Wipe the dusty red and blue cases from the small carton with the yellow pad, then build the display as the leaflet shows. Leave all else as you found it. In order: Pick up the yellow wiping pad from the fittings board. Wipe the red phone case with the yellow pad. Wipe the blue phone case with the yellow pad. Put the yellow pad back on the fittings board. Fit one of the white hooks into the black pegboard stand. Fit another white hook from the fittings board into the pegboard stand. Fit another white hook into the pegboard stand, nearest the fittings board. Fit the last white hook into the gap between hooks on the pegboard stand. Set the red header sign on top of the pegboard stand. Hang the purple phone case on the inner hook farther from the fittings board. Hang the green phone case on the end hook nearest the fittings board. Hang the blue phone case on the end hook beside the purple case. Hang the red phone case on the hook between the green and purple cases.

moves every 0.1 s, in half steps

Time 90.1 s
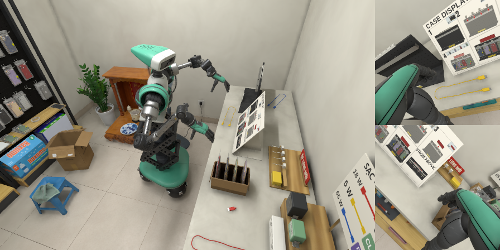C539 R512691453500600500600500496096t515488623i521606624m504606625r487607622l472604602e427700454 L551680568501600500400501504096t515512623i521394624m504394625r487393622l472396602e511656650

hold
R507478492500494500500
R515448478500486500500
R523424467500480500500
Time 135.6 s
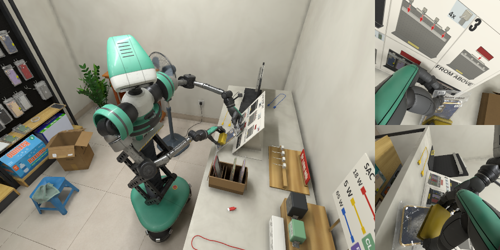C539 R544723485575566494532471590071t516503624i520589625m505590625r488589621l473585609e435710415 L571705493480550416421441483000t514460623i523450625m505448624r490457556l478458551e494667583

R463548494t499513501m500497501e459518496
R493514496i500493501e491504500
R525478500t499513500e526488502
R545456501t499518500i500490501m500495500e546478506
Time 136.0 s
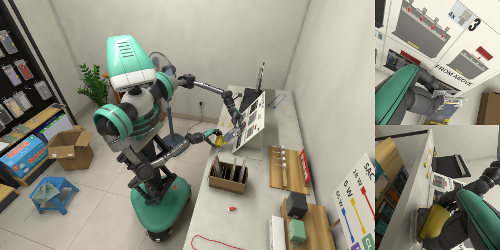C539 R541727485575566494532471590072t516503625i520589625m505590626r488589621l473585609e432711415 L571705493480550416421441483000t514461623i523450625m505448624r490457556l478458551e494667583

R548450498t500524499i500487500m500494500r500497500e549474506
R548450498t500525498m500493499e548472507
R541458499e541474508
R513490498e512492504
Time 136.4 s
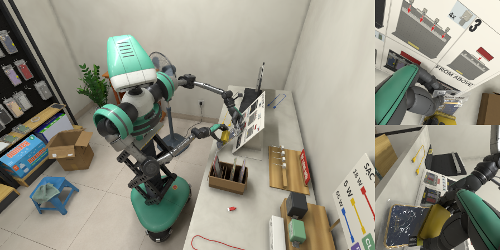C539 R550717485575566494532472590071t515503625i520589625m505589625r488589621l473585609e441706416 L571705493480551416421441483000t514460623i523450625m505448625r490457556l478458551e494667583

R480526496t500523499m500494500e477514497
R458550494t499521499i500488500m500495500e458526494
R454554494t499519500i500489500e454526494
R455554494t499518500e454524494
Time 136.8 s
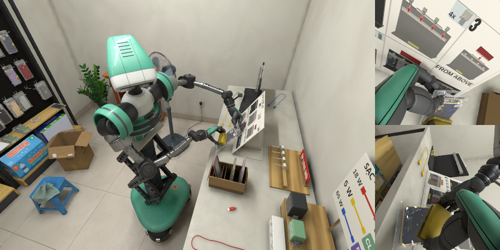C539 R544723485575566494532471590071t515503624i520589625m504590625r487589621l473585609e434709415 L571705493480550416421441483000t514460623i523450625m505448624r490457556l478458551e494667583

R458546494i501490500
R462510491t500520499
R469470486t500521499i500489500
R477444472
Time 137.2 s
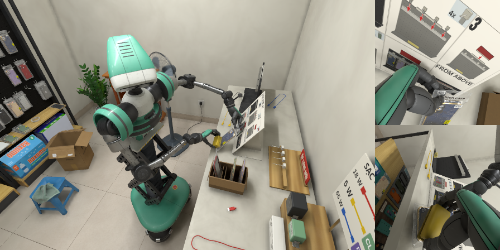C539 R536728484575566494532472590071t515503625i521589625m504590625r488589621l473585609e427712412 L571705493479550416421440483000t514460623i523450625m505448624r490457556l478458551e494667583

R486442454
R496448435
R504454420
R507454413
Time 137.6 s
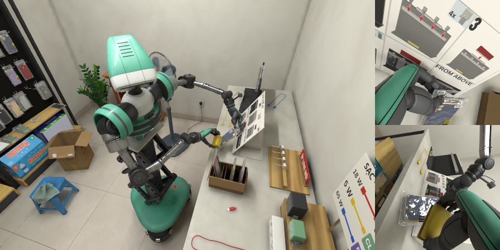C539 R534716470575566494533472590071t515503624i520589625m504590626r488589621l473585609e427708401 L571705493479550416421440484000t514460623i523450625m505448624r490457556l478458551e494667583

R506458420
R505472448
hold
Rt500520499i500490500
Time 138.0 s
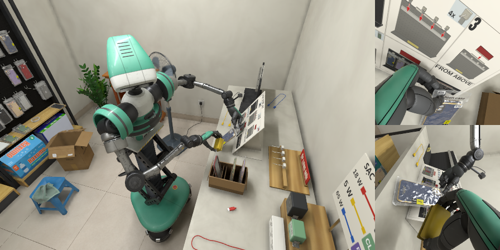C539 R535710459575566494532472590071t515503624i520589625m504590626r488589621l473585609e426704392 L571705492479550416421440483000t514460623i523450625m505448624r490457556l478458551e494667583

hold
R494498494 L500496500
R464494470503498499500t501519500m499495499 L500474500t507471485i495518491
R433488442504496497500 L497452494499500497500
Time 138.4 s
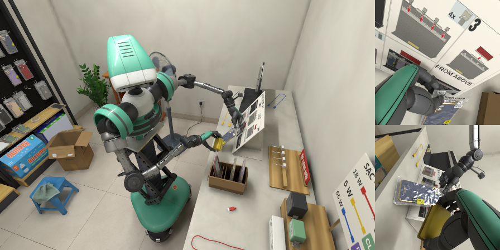C539 R532709457575566495532471590071t515503624i520589625m504590625r488589621l473585609e424703390 L571703493479550416422440484000t514460623i523450625m505448624r490457556l478458551e494666583

R417490426505492498500t500518500 L486438467501504485500
R411496424505492498500i501490500 L473436440503510472500
R413506425505492498500t500520500 L469436427504514463500
R418514429504492500500e400420431 L470438425504514463500
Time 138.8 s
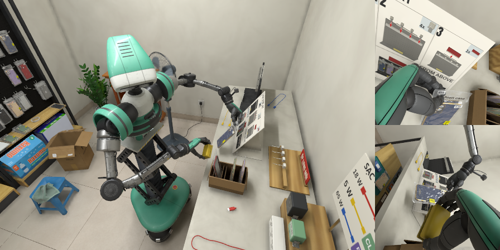C539 R514708442576565501527467591071t515503625i521589625m504589625r487589621l473585609e403693373 L566691483484555418412455487000t514460623i523450625m505448624r490457556l478458551e496665583

R429518438504492500500e419416444 L473446436501510469500
R441518449504494500500t500522499i500489500m500494500 L478456448500508475500
R449518455503496499500t500523499i500488500 L480462453501508478500
R467512469i500487500 L475452444503510472500
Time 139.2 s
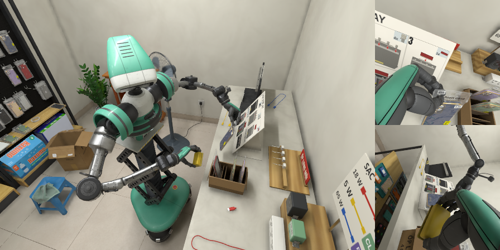C539 R501712431576564506522465591071t515503625i521589625m504590625r487589621l473585609e389676363 L561681471490559420404474493000t514460623i523450625m505448624r490457556l478458551e499669579

L470444432503512468500
R497500496 L469438427503512465500
Rt499523499 L468438424504514463500
L467440421504514463500
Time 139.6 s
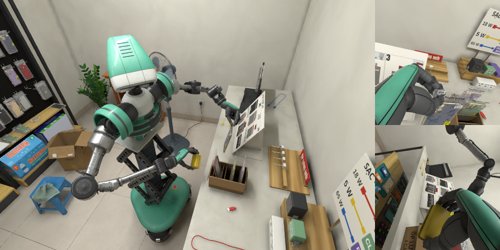C539 R499713429576564506522465591071t515503625i521589625m504589625r487589621l473585609e387673363 L555669456498563422400499502000t514460623i523450625m505448624r490457556l478458551e505674568

L466442419503512465500
L467458417501508473500e534512423
L469474413499506484500e531510417
L473490411i495519490e526512412
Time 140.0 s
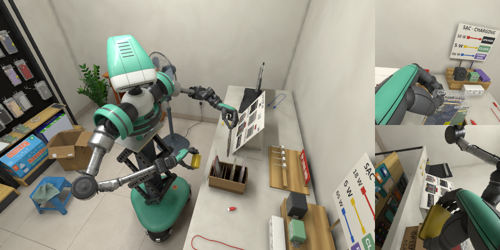C539 R499713429576564506522465591071t515503625i521589625m504590625r487589621l473585609e387673363 L548660439505564423402518509000t514460623i523450625m505448624r490457556l478458551e513677552

L474498412e521512409
L474502412e515508408
L475500414e510504413
L482500441
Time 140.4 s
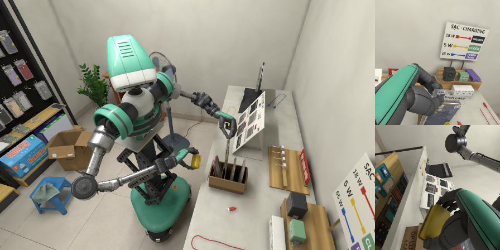C539 R499713429576564506522465591071t515503625i521589625m504590625r487589621l473585609e387673363 L544659422505564423402519509000t514460623i522450625m505449624r490457556l478458551e516679533

L493500476
hold
hold
hold
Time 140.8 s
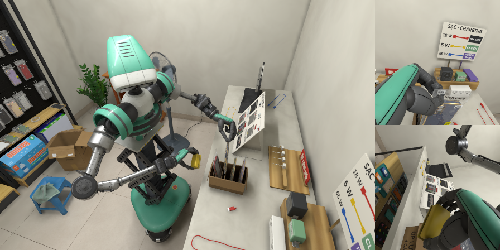C539 R499713429576564506522465591071t515503625i521589625m504590625r487589621l473585609e387673363 L542659417505563423402519509000t514460623i522450625m505449624r490457556l478458551e516679530

Lt506472486
L501508498499502497500
L506526497498506492500
L509538496496510491500
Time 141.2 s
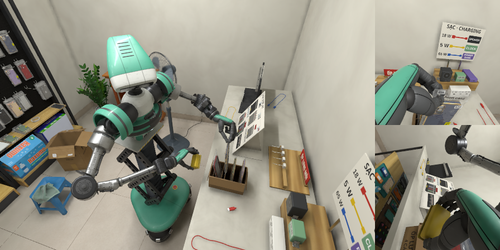C539 R499713429576564506522465591071t515503625i521589625m504590625r487589621l473585609e387673363 L543662416505563422403521511000t514460623i522450625m505449624r490457556l478458551e516681531

L505538496
L501528498496502498500
L502520505493500501500
L504516514489502503500
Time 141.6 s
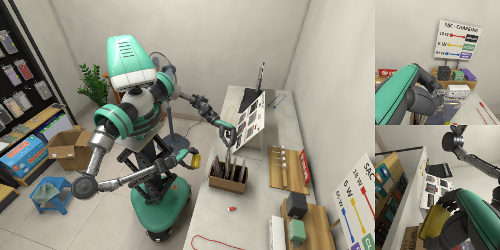C539 R499713429576564506522465591071t515503625i521589625m504590625r487589621l473585609e387673363 L543668416504561421404524513000t514460623i522450625m505449624r490457556l478458551e513685535

L508514523486502506500
L508512527484500505500
L507510522487500502500
L504506514493500501500
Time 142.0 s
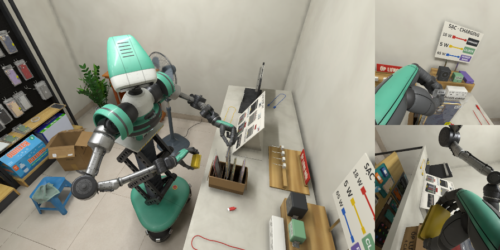C539 R499713429576564506522465591071t515503625i521589625m504590625r487589621l473585609e387673363 L545670420502552415403522512000t514460623i522450625m505449624r490457556l478458551e510688542

L502502505
L501500503499500502500
L500500500
Rt501523499
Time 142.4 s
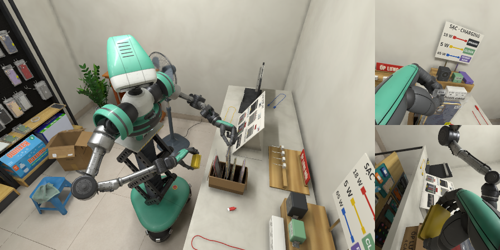C539 R499713429576564506522465591071t515503625i521589625m504590625r487589621l473585609e387673363 L545671421501551414403521511000t514460623i522450625m505449624r490457556l478458551e509688543

L499506502t505472486m500512493
L498520504499502497500e495502513
L494536506498502495500e485510519
L490552506498500492500e475524521
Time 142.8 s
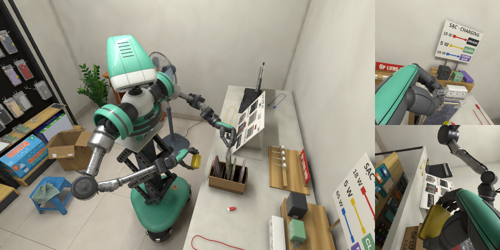C539 R499713429576564506522465591071t515503625i521589625m504590625r487589621l473585609e387673363 L545674422501550414403523512000t514460623i522450625m506449624r490457556l478458551e508689545

L486564504496500491500
L486568504496500491500
L489558503498500492500
L492544502498500492500
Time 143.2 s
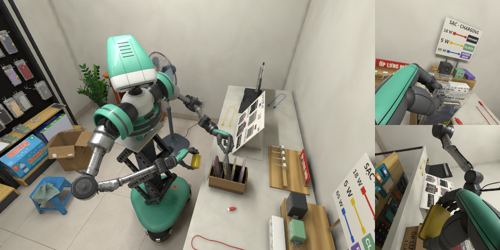C539 R499713429576564506522465591071t515503625i521589625m504590625r487589621l473585609e387673363 L543687422504548412405529511000t514460623i522450625m506449624r490457556l478458551e501696548

L495528502498500495500
L497512501499500497500
hold
hold
Lt503482493i498512494m499507496
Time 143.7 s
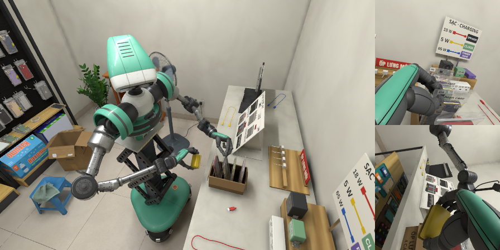C539 R499713429576564506522465591071t515503625i521589625m504590625r487589621l473585609e387673363 L542692423506547412406532511000t514460623i522450625m506449624r490457556l478458551e498698549

Lt500497499i500502499m500501499
Lt500501500i499499500m500499500
Lt500501500i498499500m500499500
Lt500501500i499498500m500498500
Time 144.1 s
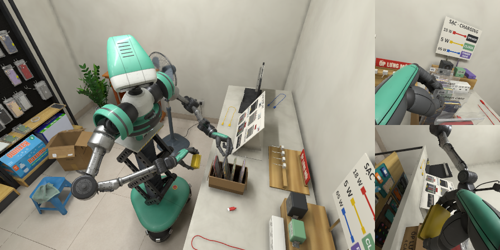C539 R499713429576564506522465591071t515503625i521589625m504590625r487589621l473585609e387673363 L542692423506547412406532511000t514462623i523448625m506447624r490457556l478458551e498698549

Lt500502500i500498500m500497500
Lt500507500i500490500m500492500r500502502l500501502
Lm500492501r500501504l500501503
Lt501504501i501493500r500503505l501502506
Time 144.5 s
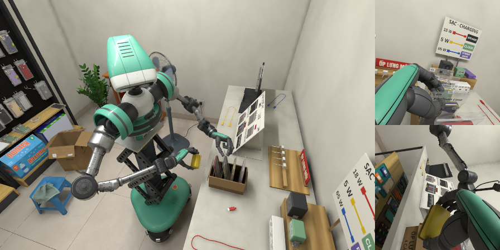C539 R499713429576564506522465591071t515503625i521589625m504590625r487589621l473585609e387673363 L542692423506547412406532511013t514468623i523440625m506440625r490458558l478459553e498698549

Lr500501506l501501504
L497490501m500499500r500500504l500500503
L492466502r500499503l500500502
L489444503r500500502e520478501
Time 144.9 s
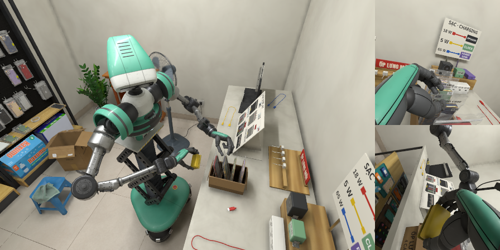C539 R499713429576564506522465591071t515503625i521589625m504590625r487589621l473585609e387673363 L542690423506547412406532511017t515469624i524438625m506438625r490459563l478460557e499698549

L486436504r500500502e525474500
L488444505l500500501
L492470502r500500501
hold
